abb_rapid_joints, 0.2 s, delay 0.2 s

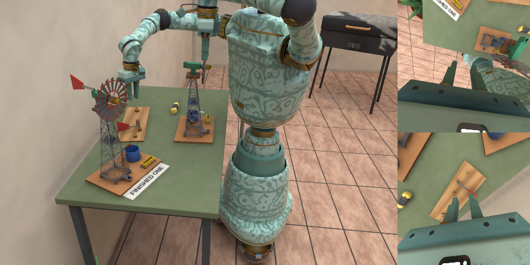R joints 107 33 -109 82 -108 88 -93, 578 -200 184, 6 3 -100, 91 41 7, 25. L joints 142 32 -101 106 -89 110 2, 404 112 424, 3 -2 -100, -56 -83 0, 32. Torso joints 298. Base. Camera 917 1000 729, -42 -75 -51, -88 48 0
T_ROB_R: MoveAbsJ [107.5,33.4,-108.5,81.8,-107.6,87.8,-93.2], vmax, fine, tool0;
T_ROB_R: g_MoveTo 24.7;
T_ROB_L: MoveAbsJ [141.6,31.8,-101.1,106.3,-89.0,110.2,1.8], vmax, fine, tool0;
T_ROB_L: g_MoveTo 32.1;
Set_torso [298.2];
Set_base [0.0,0.0,0.0];

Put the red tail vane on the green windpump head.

T_ROB_R: MoveAbsJ [98.5,28.3,-112.0,70.9,-104.5,81.3,-130.6], vmax, fine, tool0;
T_ROB_L: MoveAbsJ [141.7,31.8,-101.1,106.4,-89.0,110.3,1.8], vmax, fine, tool0;
Set_base [0.0,-0.1,0.0];
